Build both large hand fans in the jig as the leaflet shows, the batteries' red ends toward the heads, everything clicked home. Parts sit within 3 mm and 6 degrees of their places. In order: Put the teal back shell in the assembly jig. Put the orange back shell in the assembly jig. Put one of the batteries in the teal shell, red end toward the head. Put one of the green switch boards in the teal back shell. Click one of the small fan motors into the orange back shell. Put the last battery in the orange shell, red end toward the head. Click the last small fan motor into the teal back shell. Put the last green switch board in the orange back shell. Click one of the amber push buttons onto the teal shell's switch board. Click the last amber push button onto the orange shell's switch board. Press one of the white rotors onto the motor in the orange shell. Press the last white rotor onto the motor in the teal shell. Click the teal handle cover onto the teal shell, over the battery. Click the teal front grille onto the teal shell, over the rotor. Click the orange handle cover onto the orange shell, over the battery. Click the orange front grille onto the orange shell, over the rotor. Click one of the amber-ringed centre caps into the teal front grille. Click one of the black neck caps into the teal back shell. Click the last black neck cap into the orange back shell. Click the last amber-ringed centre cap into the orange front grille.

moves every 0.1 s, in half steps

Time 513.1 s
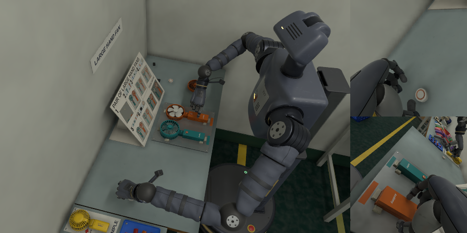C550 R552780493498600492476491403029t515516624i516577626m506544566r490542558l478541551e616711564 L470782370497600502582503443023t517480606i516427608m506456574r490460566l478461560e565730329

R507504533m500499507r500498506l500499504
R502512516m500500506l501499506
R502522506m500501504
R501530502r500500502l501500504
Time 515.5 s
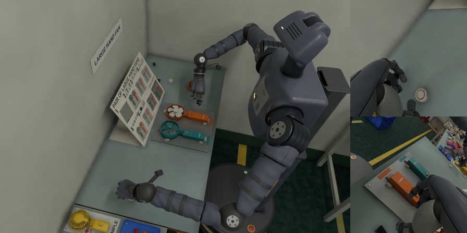C550 R553775509499600493496492400032t515514624i515579626m506544574r490540566l479539559e617700568 L470782370497600502582503443023t517480606i516427608m506456574r490460566l478461560e565729329

R496502574502464499500
R496506574504464499500
R496508574502464499500
R498506573502464499500
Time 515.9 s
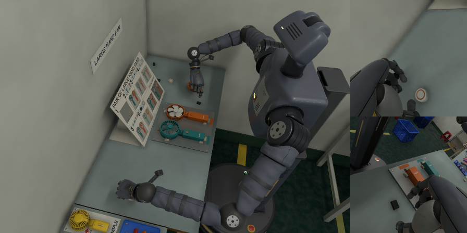C550 R552776528501600493527493404032t515514624i515579626m506544574r490540566l479539559e614703567 L470782370497600502582503443023t517480606i516427608m506456574r490460566l478461560e565730329

R498506573504464499500
R497506576504464501500
R497508576502464501500
R498508571502464501500
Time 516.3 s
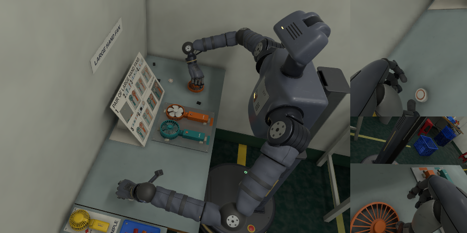C550 R552777545502600495552495415032t515514624i515579626m506544574r490540566l479539559e609706566 L470782370497600502582503443023t517480606i516427608m506456574r490460566l478461560e565730329

R497506563504470501500
R498504552504476499500
R498502530502486499500
R498502509
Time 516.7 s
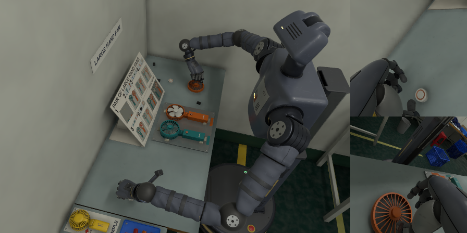C550 R552778554502600496564496423032t515514624i515579626m506544574r490540566l479539559e605708564 L470782370497600501582503443023t517480606i516427608m506456574r490460566l478461560e565730329

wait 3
Rt500499500i500501500
Rt500494501i500508501
Rt500484501i500517500
Rt500478499i500522498
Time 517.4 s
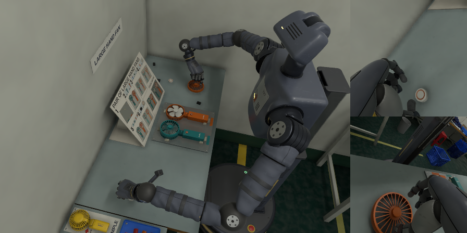C550 R552778554502600497564496423044t515507625i515588626m506544574r490540566l479539559e605708564 L470782370497600502582503443023t517480606i516427608m506456574r490460566l478461560e565730329

Rt500481498i500517497
hold
Rt500495499
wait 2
R500502500t500504501i500491502
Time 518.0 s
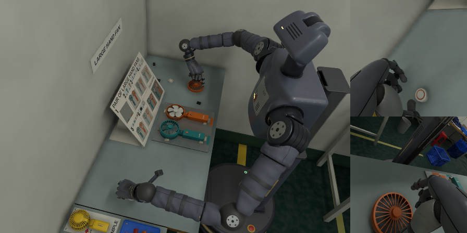C550 R552778554502600497564496423072t515488623i515605624m506544574r490540566l479539559e605708564 L470782370497600502582503443023t517480606i516427608m506456574r490460566l478461560e565730329

R500504500t500512501i500482498
R500504500500498500500t500513501i500484496
Rt500512501i500487488
R500502500i501488485
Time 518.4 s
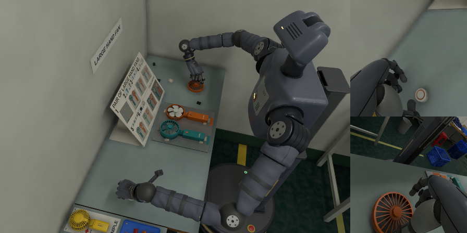C550 R552779554502600497565496424050t515500626i515587621m506544574r490540566l479539559e604709564 L470782370497600502582503443023t517480606i516427608m506456574r490460566l478461560e565730329

R501504502t500502497i501489489
Rt501506493i502491495
R500502500t501511485i501498499
Rt501511484i501497499
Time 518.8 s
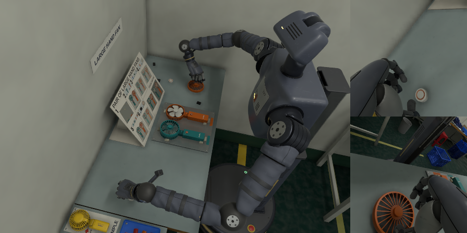C550 R552779554502600497565496424035t516508621i517573608m506544574r490540566l479539559e604709564 L470782370497600502582503443023t517480606i516427608m506456574r490460566l478461560e565730329

R500502500t500509489
R500502500t500506496i499500500
R500502500t500502499i500496499m500500499r500500499
R500502500t501501499i500500501m500500501r499500500
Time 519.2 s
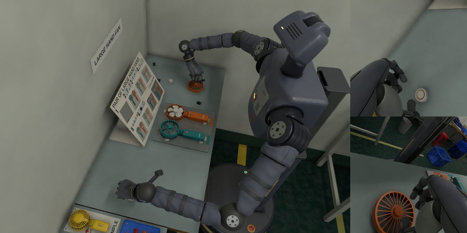C550 R552780554502600497565496424022t516520607i517571607m506544574r490540566l479539559e604709564 L470782370497600502582503443023t517480606i516427608m506456574r490460566l478461560e565730329

R500502500t500502499i500497500m500499500r499500500
R500502500t501508498i501493498m500500498r500500498l500500498
R500506500t500501500i500500499m500501500r501500500l501500500
R499526498t500500501i499504501m500500501l500500501
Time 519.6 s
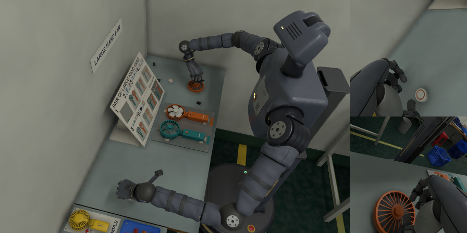C550 R552781554502600497565496424015t517525606i518566606m506544573r490540565l479539558e604710564 L470782370497600502582503443023t517480606i516427608m506456574r490460566l478461560e565730329

R499544498t500498501l500500501
R500546500
R501536502
R502520501
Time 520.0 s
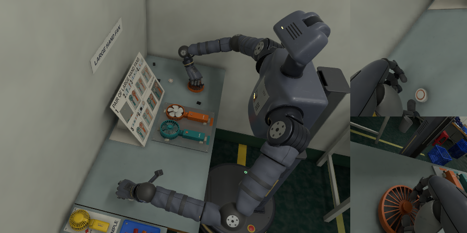C550 R551789554503600497565496424019t517523607i517571608m506543575r491540566l478539560e602714561 L470782370497600502582503443023t517480606i516427608m506456574r490460566l478461560e565730329

hold
hold
Rt501505500i501495500
hold
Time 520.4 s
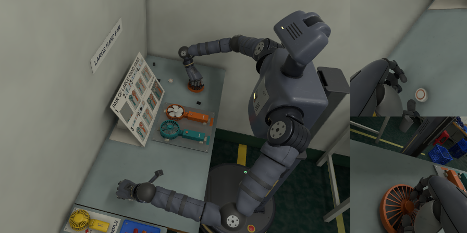C550 R552790554502600497565496424018t517523606i517570608m506543575r491540566l479539560e602714561 L470782370497600502582503443023t517480606i516427608m506456574r490460566l478461560e565730329

Ri501495500
R501502498i500495500
Ri500495500
Rt500502501i500500499
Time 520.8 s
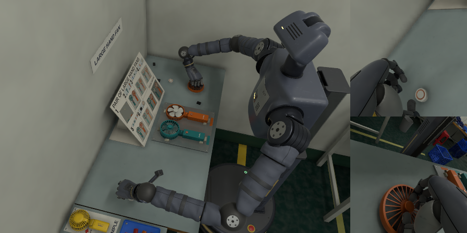C550 R552790554502600497565496424011t518528606i518564608m506543574r491540566l479539560e602715561 L470782370497600502582503443023t517480606i516427608m506456574r490460566l478461560e565730329

Rt500503501i500501500
Rt500504500
R500502500500500500500t500504500
Rt500504500
Rt500501499i500497499
Rt500505498i501492497m500500498r499500498l500500498
Rt501510495i502488494m500500497r500500497l501500497
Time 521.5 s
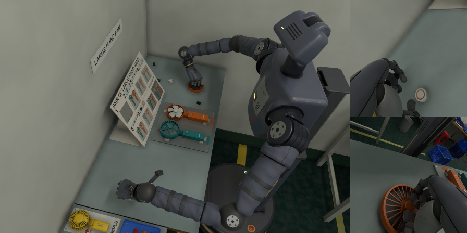C550 R552790554502600497565496424007t517531606i518564608m506543574r490540565l478539559e602715561 L470782370497600502582503443023t517480606i516427608m506456574r490460566l478461560e565730329

Rt501511495m500500497r500500497
Rt501512495i502488494m500500497r500500497l501501497
Rm500500497r500500497
Rm500500497r500500497l500500498
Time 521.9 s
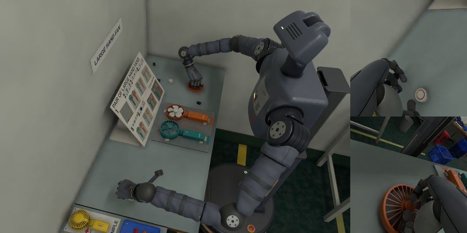C550 R552790554502600497565496424007t517532606i518564608m506543570r490540561l479540555e602715561 L470782370497600502582503443023t517480606i516427608m506456574r490460566l478461560e565730329

Rm500500497r500500497l500500498
hold
Rm500500497r500501498l500501498
R499490498
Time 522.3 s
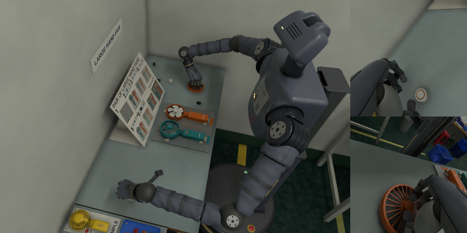C550 R552790554502600497565496424007t517532606i518564608m506543566r490541558l479540553e602714561 L470782370497600502582503443023t517480606i516427608m506456574r490460566l478461560e565730329

R499468496
R490454480m500501498r499501499l500501499
R476452451500498500500
R461460428e475504493
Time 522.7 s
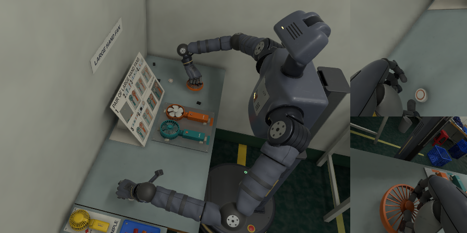C550 R548781547502600497565497424007t517532606i518564608m506544563r490541557l478542552e602712562 L470782370497600501582503443023t517480606i516427608m506456574r490460566l478461560e565730329

R454474418500496500500m500501499r500501499
R452486414
R454492411500498500500
R454494413500496500500
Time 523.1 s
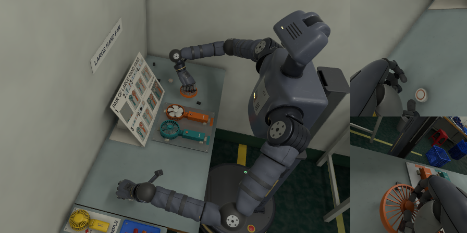C550 R537778528502600498567497426008t517532606i518564608m506545563r490542556l478542551e593718557 L470782370497600501582503443023t517480606i516427608m506456574r490460566l478461560e565729329

R454494413
R454494411500498500500
R454494411500496500500e440506463
R455496415e440500463
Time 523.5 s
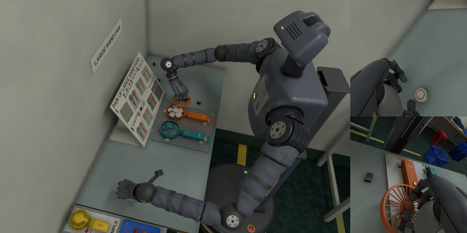C550 R526776508503600498569497428008t517532606i518564608m506545563r490542556l478542551e580722548 L470782370497600501582503443023t517480606i516427608m506456574r490460566l478461560e565730329

R457500421498498501500
R467508435498498501500
R477514457501498502500
R490514478
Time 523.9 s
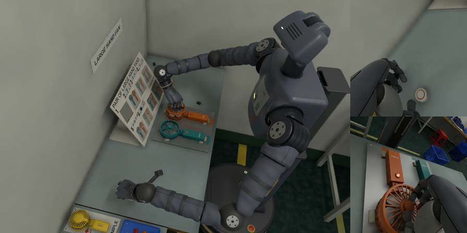C550 R520779496503600498570497429008t517532606i518564608m506545563r490542556l478542551e571724539 L470782370498600502582503443023t517480606i516427608m506456574r490460566l478461560e565730329

R496508493
hold
hold
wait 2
R500504500
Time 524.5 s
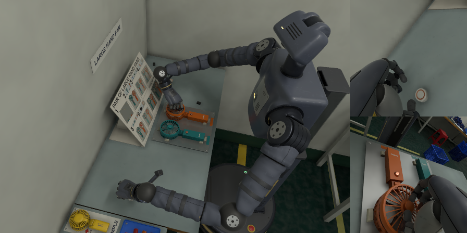C550 R519779495502600498570497429008t517532606i518564608m506545563r490542556l478542551e570725538 L470782370497600502582503443023t517480606i516427608m506456574r490460566l478461560e565730329

R500508500
R500510500
R500510500
R500512500
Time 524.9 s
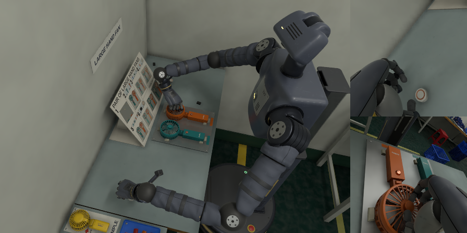C550 R519781495502600498570497429008t517532606i518564608m506545563r490542556l478542551e570725537 L470782370497600502582503443023t517480606i516427608m506456574r490460566l478461560e565730329

R502514499 L500502500
R502520499 L501518504
R502530499 L502536506
R500538500 L501546504
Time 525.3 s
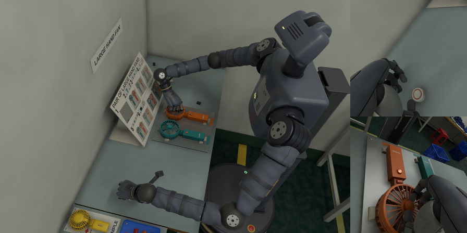C550 R519783495502600498570497429008t517531605i518564607m506545563r490542556l478542551e570726537 L471784370497600502582503443023t517480606i516427608m506456574r490460566l478461560e565731331

R502546501 L498546501
L496540501
R504540501 L494530502
R504522501
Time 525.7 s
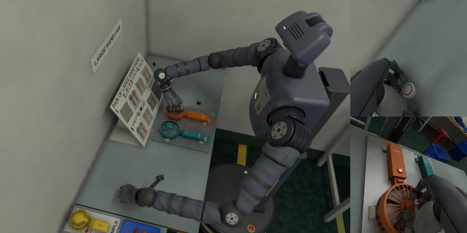C550 R519783495501600497570498429008t517532604i518565605m506545563r490542556l478542551e570726536 L471794370497600502582503443023t517480606i516427608m506456574r490460566l478461560e565733334

R504502501 L495506504
R502500499
R502502499
R502502499
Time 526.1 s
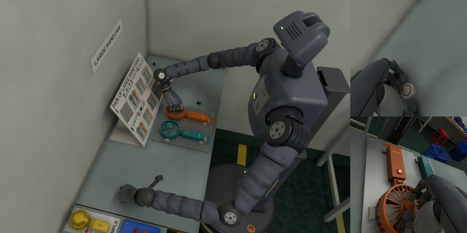C550 R519783495502600498570497429008t517531605i518564607m506545563r490542556l478542551e570726537 L470794371498600502582503443023t517480606i516427608m506456574r490460566l478461560e565733334

hold
hold
R500500500t501506498i501494498 Lt500495501i500505500
R500496500t500499500i500499500 L500500500
R500494500t500498500i500501500 Lt500496500i501505500
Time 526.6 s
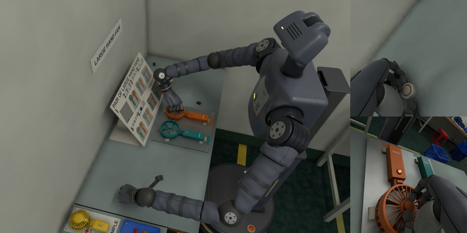C550 R519782495502600498570497429008t517531606i518564608m506545563r490542556l478542551e570726537 L470794371497600502582503443018t517476607i517431608m506456574r490460566l478461560e565733334

R502490501t500497500i500503500 Li501505500
R508476506498498501500t500496500i500504499 Lt501498500i501505500
R520466513498496501500t499493501i499506500m500499503r500499502l500499501 Lt500502500i500501500
R549478532495488504500t499495500m500499507r500497503l500498504 Lt500497499i500504498m500500499r500500499l501499499
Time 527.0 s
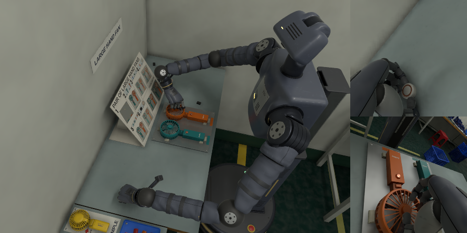C550 R520779496502600497571497430014t517527606i518567607m506545563r490542556l478542551e572725540 L470794370498600502582503443014t517475607i518434608m506456574r490460566l478461560e565733334

R575496551490480509500m500498507r500499506l500499503 L501496502t500492497i501508496m500500497r500500497l501500497
R586506561488478510500t500499500i500501500m500500506r500500504l501499506 L505476509t501488496i502511495l501500497
R587514563488476508500m500500505r500500503 L510458520i502510495m500500497r500500497l501500497
R585518559487476506500r500500502 L523458550t501487495i502513494m500500497r500500497l501499497
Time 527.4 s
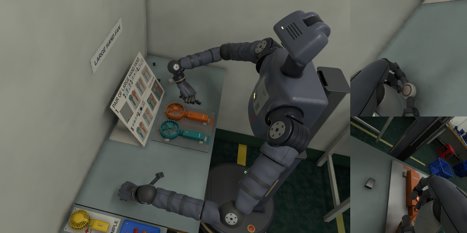C550 R539778508496599489582497443020t516523606i517571608m506543572r490540562l479539558e589721553 L471789373497600502582503443013t517474606i518435607m506456571r490460563l479461557e566732332

R581518556487476506500r500500502 L536468581m500500497r500500497
R565516546489480505500r500500502l500500501 L543478598502500499500m500500497r500500497l500500498
R547512534493486504500r500500502 L543482600m500500497r500499497l500500498
R526506518496494501500r500500502 L543488600
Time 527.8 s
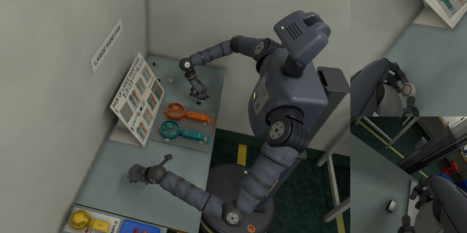C550 R554782518493598480590497456020t517522606i517571607m506543574r490540565l479539559e602714561 L480784393497600502582503443013t517473607i517435608m506456567r490460559l479460554e568736335

L543490598m500500497r500499498l500499498
L543490600
L543488600
L543486600m500499498r500499499l500499499
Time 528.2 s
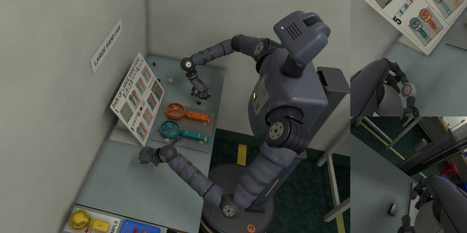C550 R555782519494598480590497457020t517522606i517571607m506543574r490540566l479539559e603714561 L490781415497600502582503443013t517473607i517435608m507456564r490459557l478459552e569742345

L543488600
L543488600
L543488600r500499499
L543488598
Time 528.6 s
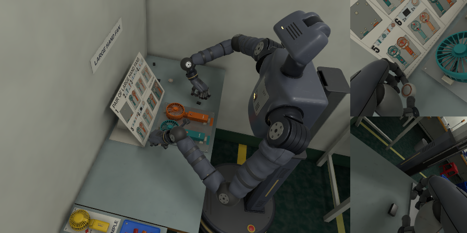C550 R555782519494598480590497457020t517522606i517571607m506543574r490540566l479539559e603714561 L500778437497600502582503443013t517473607i517435608m507455563r490458556l478459551e569748359

L543488598
L543492598
L540496590
L529508566
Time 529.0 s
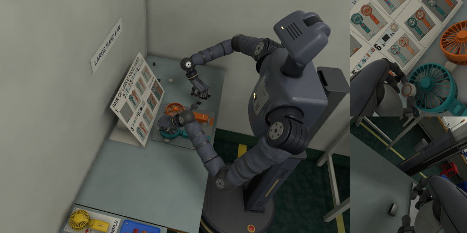C550 R555782519494598480590497457020t517522606i517571607m506543574r490540566l479539559e603714561 L508777456497600502582503443013t517473607i517435608m507455563r490458556l478459551e570750376

L518516541
L509512518
hold
hold
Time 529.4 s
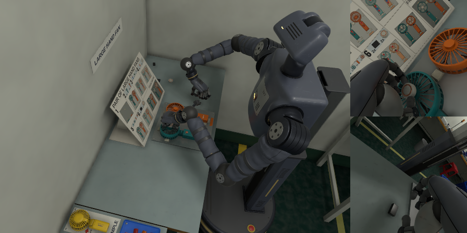C550 R555782519494598480590497457020t517522606i517571607m506543574r490540566l479539559e603714561 L512779464497600502582503443013t517473607i517435608m507455563r490458556l478459551e571751380

hold
L499504498
L497508497
L497512497
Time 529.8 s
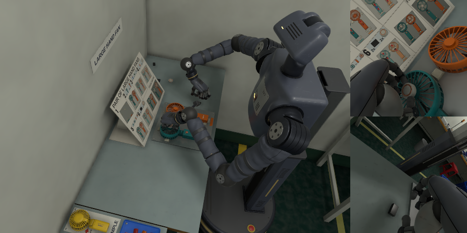C550 R555782519494598480590497457020t517522606i517571607m506543574r490540566l479539559e603714561 L512780463498600502582503443013t517473607i517435608m507455563r490458556l478459551e571751380

L500510500
L500508500
L500508500e496498495
L500508500
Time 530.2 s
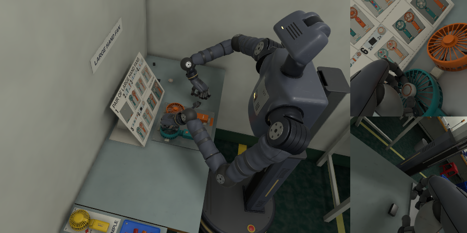C550 R555782519494598480590497457020t517522606i517571607m506543574r490540566l479539559e603714561 L512782463498600502582503443013t517473607i517435608m507455563r490458556l478459551e571751379

L500508500
hold
hold
hold
L500502500t500494498i501507498
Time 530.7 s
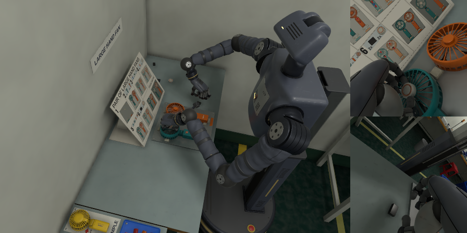C550 R555782519494598480590497457020t517522606i517571607m506543574r490540566l479539559e603714561 L512782463497600502582504443013t517473607i517435608m507455563r490458556l478459551e571751379

L500500500t500499500i500501500
L500498500t500502500i500499500
L500494500t500503500i500497499
L501482498t500505501i500497500
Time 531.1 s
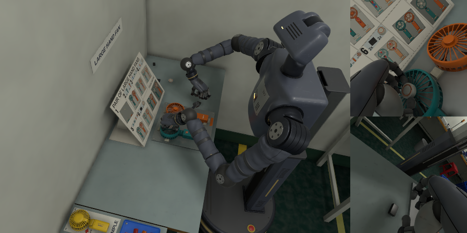C550 R555782519494598480590497457020t517522606i517571607m506543574r490540566l479539559e603714561 L512781463498600502582503443017t517476607i517432608m507455563r490458556l478459551e571751379

L505474496t499505501i499494500m500501503r500501502l500501501
L519482486t499502499i499496500m500501507r500503503l500501504
L530494481t500500499m500502507r500501506l500501503
L525502485m500500506r500501504l501501505
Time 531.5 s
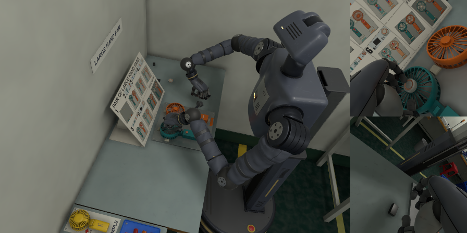C550 R555782519494598480590497457020t517522606i517571607m506543574r490540566l479539559e603714561 L515778461497600502582504443021t516479607i517428608m507457569r490460560l478460554e573751376

L510508493m500500505r500500503l501501504
L501518498r500500502l501501504
L500528500r500500502l500500502
L502530499r500500502
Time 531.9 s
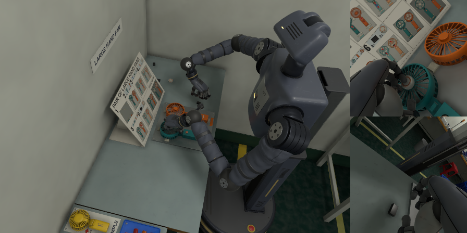C550 R555782519494598480590497457020t517522606i517571607m506543574r490540566l479539559e603714561 L516781460496600503582505443020t517478607i517429605m506457574r490460564l479461559e574752375

L503534497r500500502l500500501
L506532498i499498504
L506528498i499497506r500500501
L506510498
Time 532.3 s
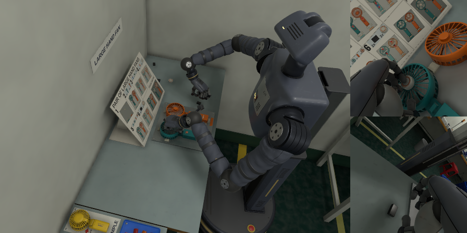C550 R555782518494598480590497457020t517522606i517571607m506543574r490540566l479539559e603714561 L516781460495600505582506443020t517478607i517430604m506457574r490460565l479461560e575752375

L507496496i499496507
L504496499i499496506
Li499497504
hold
